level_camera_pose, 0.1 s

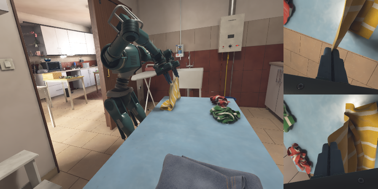R 181 178 954, 37 92 -16, -84 40 37, 2. L 288 178 1186, 36 92 -15, -84 39 37, 2. Base. Camera 1172, -2 25 97, 100 8 0
R545544489537592484416540537002 L572544546536592485416539537002 B500500500

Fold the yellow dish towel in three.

R548536487538591483417542536000 L575536545538591484417541537000
